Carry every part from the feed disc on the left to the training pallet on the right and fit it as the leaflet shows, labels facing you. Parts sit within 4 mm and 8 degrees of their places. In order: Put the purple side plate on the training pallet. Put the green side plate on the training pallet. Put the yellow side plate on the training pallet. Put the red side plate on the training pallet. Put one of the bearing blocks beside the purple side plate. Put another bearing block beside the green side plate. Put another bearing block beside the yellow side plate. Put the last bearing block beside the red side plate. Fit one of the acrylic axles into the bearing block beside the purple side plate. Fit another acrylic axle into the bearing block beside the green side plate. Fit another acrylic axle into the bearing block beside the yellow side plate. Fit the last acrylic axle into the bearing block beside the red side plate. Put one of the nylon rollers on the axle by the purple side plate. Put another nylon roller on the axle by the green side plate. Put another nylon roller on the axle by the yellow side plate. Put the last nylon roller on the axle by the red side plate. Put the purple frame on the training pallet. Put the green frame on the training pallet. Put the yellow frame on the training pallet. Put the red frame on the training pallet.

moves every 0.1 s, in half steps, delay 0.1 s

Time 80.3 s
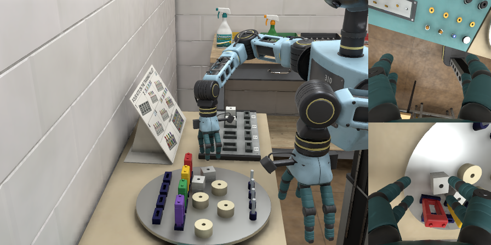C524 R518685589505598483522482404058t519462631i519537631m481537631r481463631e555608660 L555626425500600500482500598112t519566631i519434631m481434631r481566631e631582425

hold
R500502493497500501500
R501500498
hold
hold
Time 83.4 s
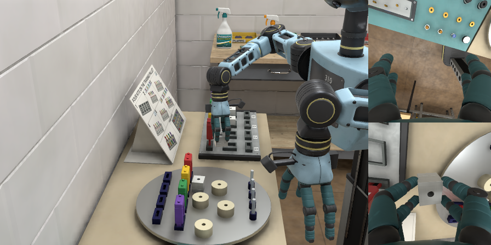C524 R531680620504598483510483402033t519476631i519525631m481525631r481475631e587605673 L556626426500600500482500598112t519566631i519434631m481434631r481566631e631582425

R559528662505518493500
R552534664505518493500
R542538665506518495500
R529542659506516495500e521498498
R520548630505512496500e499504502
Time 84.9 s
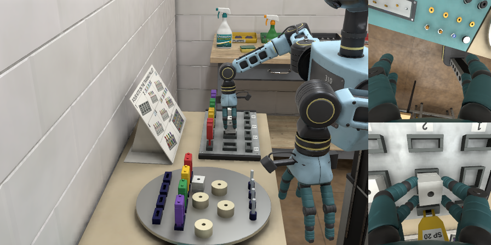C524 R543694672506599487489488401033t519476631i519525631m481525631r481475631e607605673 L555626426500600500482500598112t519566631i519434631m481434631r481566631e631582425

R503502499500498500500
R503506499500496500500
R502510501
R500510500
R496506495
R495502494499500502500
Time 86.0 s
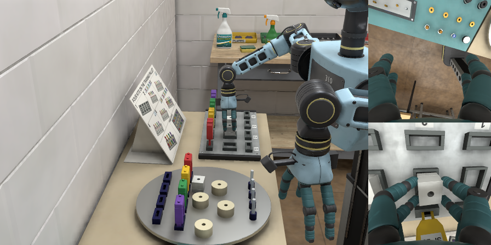C524 R542697672504599486491486401033t519476631i519525631m481525631r481475631e606605673 L556626426500600500482500598112t519566631i519434631m481434631r481566631e631582425

R507512505493500510500
R505512503
R504510501
R503508499499500502500
hold
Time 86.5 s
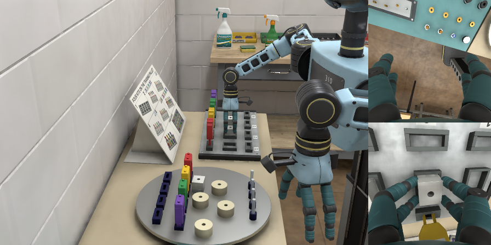C524 R543700673499598482492482402033t519476631i519525631m481525631r481475631e607605673 L556626426500600500482500598112t519566631i519434631m481434631r481566631e631582425

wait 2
Rt500511497i500483495m500483495r500518494
Rt500505499i500492498m500492498r500508498
Rt500499500i500501500m500501500r500499500
R500496500t500497500i500502500m500503500r500497500
R500480500t500496500i500504500m500504500r500496500
R501458498t500487500i500513500m500513500r500487500
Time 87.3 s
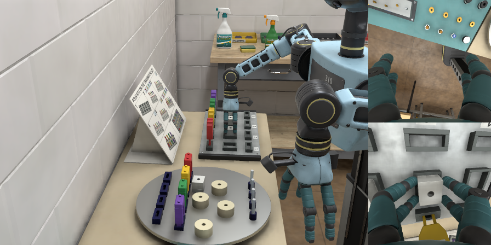C524 R543700673499598481492481402038t519473631i519527631m481527631r481473631e608606673 L556626426500600500482500598112t519566631i519434631m481434631r481566631e631582425

R501424498t500487500i500513500m500513500r500487500
R502396494i500509500m500510500r500490500e544492489
R494394477502500501500i500504500r500496500
R485406451501502503500t500499500
R469422418501502503500
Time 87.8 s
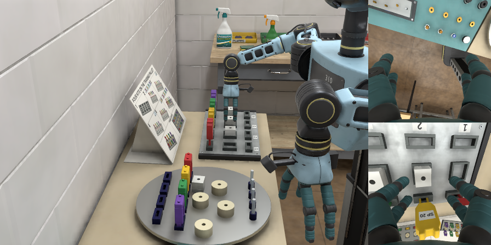C524 R542682670498598482492482402063t519460631i519539631m481540631r481460631e614604672 L556626426500600500482500598112t519566631i519434631m481434631r481566631e631582425

R455434389502504504500
R444440369502504504500e458502512
R438442360502504504500e438508516
R435448358502504504500
R433454357501504506500
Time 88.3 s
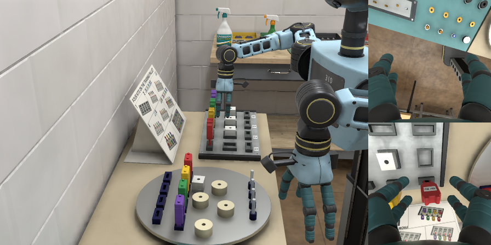C524 R532669646495599485489484402063t519460631i519540631m481540631r481460631e610603673 L556626426500600500482500598112t519566631i519434631m481434631r481566631e631582425

R435458355503504507500
R434460353503504507500
R437462352503504507500
R441462350503504507500
R445462348503504507500
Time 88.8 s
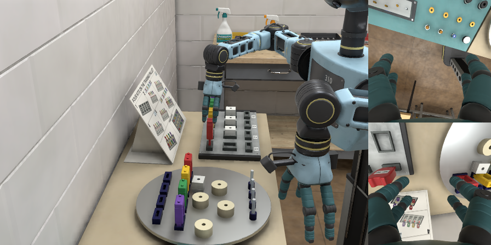C524 R518660616491599488487487402063t519460631i519540631m481540631r481460631e584604673 L555626426500600500482500598112t519566631i519434631m481434631r481566631e631582425

R451462345503504507500e350490436 Le500500500
R460462343503504507500e354482419
R467462344503504507500
R477466353501504506500
R486476369501504506500
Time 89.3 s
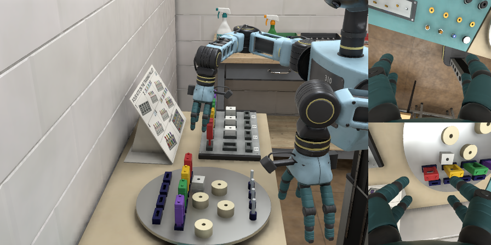C524 R509653583487599492484490402063t519460631i519540631m481540631r481460631e553602659 L555626426500600500482500598112t519566631i519434631m481434631r481566631e631582425

R495504402
R499538434
R501584467498500503500
R502620487e490542486
R501644498e495552489
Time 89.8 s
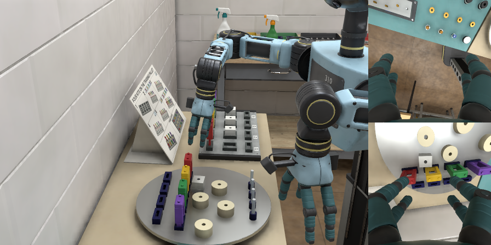C524 R508659566485599493483490402063t519460631i519540631m481540631r481460631e540602644 L556626425500600500482500598112t519566631i519434631m481434631r481566631e632582425

R503648502e497550491
R503628502e498550489
R505598503e498538489
R505558503
hold
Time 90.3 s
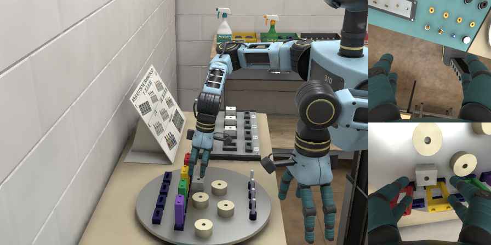C524 R508685566485599492483490402063t519460631i519540631m481540631r481460631e539612641 L555626425500600500482500598112t519566631i519434631m481434631r481566631e631582425

R503510502
hold
hold
hold
hold
hold
